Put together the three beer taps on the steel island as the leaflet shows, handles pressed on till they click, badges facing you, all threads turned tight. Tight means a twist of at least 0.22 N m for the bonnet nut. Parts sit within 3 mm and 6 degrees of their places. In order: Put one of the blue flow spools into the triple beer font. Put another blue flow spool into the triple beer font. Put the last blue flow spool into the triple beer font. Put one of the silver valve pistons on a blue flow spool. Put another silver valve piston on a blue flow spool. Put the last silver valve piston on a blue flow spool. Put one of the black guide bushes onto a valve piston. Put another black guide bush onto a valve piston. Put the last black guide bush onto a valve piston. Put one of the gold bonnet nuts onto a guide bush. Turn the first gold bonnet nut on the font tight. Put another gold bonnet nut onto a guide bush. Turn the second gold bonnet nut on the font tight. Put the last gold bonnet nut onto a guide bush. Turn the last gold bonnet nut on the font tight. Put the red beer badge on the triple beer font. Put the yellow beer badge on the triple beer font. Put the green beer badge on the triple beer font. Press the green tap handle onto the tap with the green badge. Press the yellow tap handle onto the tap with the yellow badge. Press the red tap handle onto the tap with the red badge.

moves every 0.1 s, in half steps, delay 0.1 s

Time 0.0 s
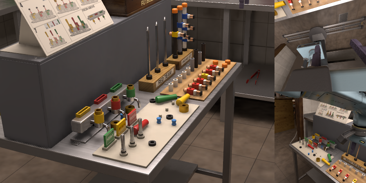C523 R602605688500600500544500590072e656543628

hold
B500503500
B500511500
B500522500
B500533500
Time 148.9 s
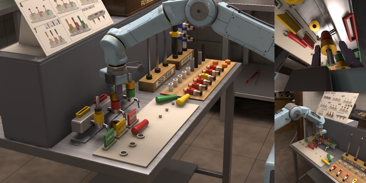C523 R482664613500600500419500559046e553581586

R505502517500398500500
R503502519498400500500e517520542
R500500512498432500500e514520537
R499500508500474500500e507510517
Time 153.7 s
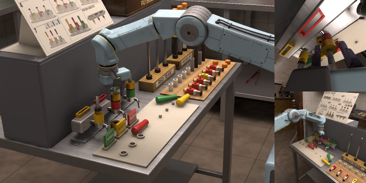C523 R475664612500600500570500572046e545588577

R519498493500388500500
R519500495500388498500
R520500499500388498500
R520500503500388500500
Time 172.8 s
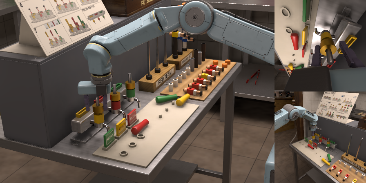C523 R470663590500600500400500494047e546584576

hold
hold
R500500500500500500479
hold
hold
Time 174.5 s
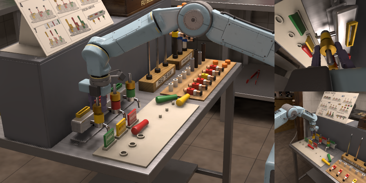C523 R469663587500600500426500568036e543584569

R485500493500608500500
R483500495502608500500
R482500499502608502500
R483500503502608502500
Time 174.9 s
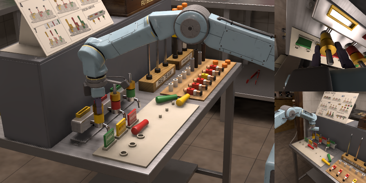C523 R466663585501600499499501600036e540588564

R483500507502608500500
R484500509502610500500
R488500512502606500500
R489500514502610500500
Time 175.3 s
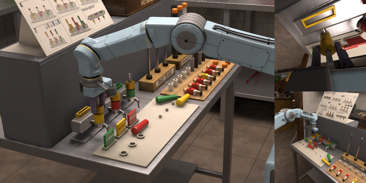C523 R463664587500600499572500570036e538594562

R493500517502608500500
R497500518502608500500
R501500516502608500500
R503500517502608500500
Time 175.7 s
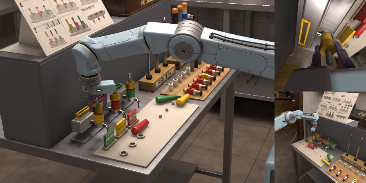C523 R461664590500600499600500495036e537599562

R507500516502608500500
R510500514502606500500
R508500510500572500500
R506500503500530500500
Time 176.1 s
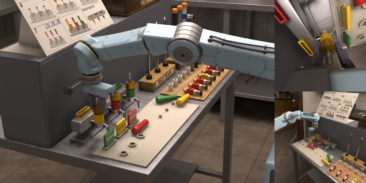C523 R463664593500600500568500427036e536599561

R502500500
hold
R502500500500498500510
R500498500
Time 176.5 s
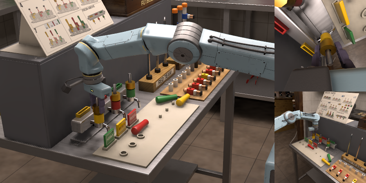C523 R463664593500600500563500423036e536599561

R500498502
hold
R500500500500498500500
R495500495500464500500
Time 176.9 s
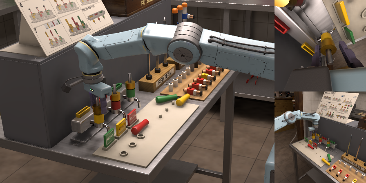C523 R463663594500600500564500423046e536599562

R490500490500422500500
R490500488500400500500
R493500484500394498500
R497500481500392498500
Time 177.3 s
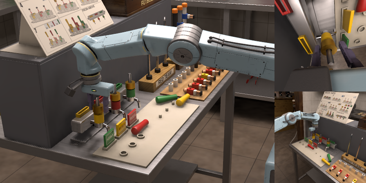C523 R461663592500600500595500470046e536601563

R501502480500390500500
R505498481500388500500
R509498483500390500500
R511500486500390498500
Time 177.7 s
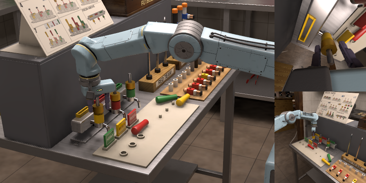C523 R461663587500600500586500550046e537595562

R514500488500390498500
R518500491500390500500
R521500496500388500500
R520500499500390500500
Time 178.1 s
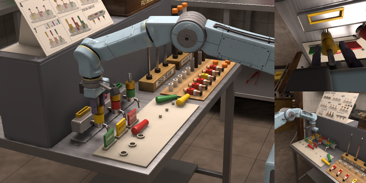C523 R465663585500600500520500598046e540588563

R518500503500390498500
R519500509500388498500
R516500511498390500500
R514500513498390500500
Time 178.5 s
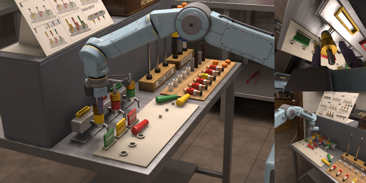C523 R469663586500600500441500581046e543584569

R511500516500394500500
R507500517500396500500
R503500519500396498500
R499500516500414498500
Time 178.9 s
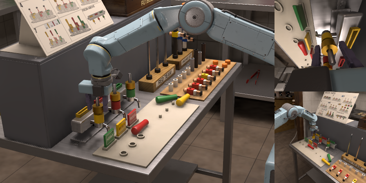C523 R471663589500600500401500513046e546584575

R499500508500454500500
hold
hold
R498500500500500500480
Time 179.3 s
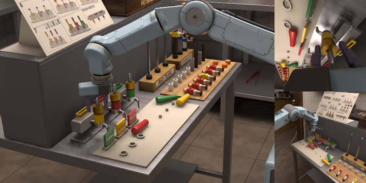C523 R471663591500600500401500483046e546584576

R496500499
hold
R500502498500508500500
R499502494500542500500
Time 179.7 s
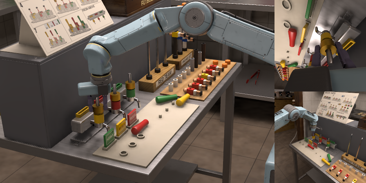C523 R470663591500600500401500484037e546585576

R500502488500580500500
R496502485500600502500
R495500485500606502500
R490500486500606502500
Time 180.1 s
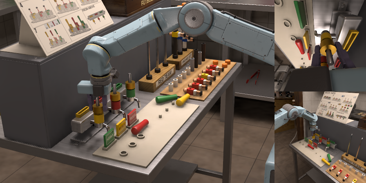C523 R470663588500600500409500542036e544584571

R488500490500606502500
R485500491502608502500
R483500495502610500500
R482500499502612500500
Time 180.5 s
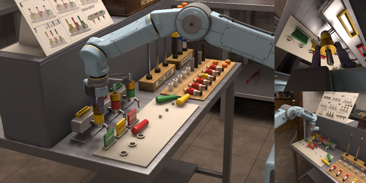C523 R467663586500600499467501594036e541586566

R482500501502612500500
R483500505502612500500
R484500509502610500500
R486500512502612500500
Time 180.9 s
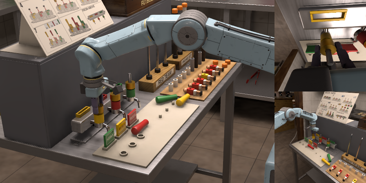C523 R464664586500600499548501588036e538592562

R489500514502612500500
R491500517502610500500
R495500517502612500500
R499500518502610500500
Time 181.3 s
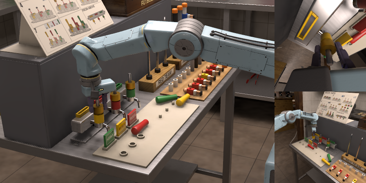C523 R461664589500600499598500522036e537598562

R503500517502606500500
R505500515502606500500
R510500514502608500500
R508498510500586500500
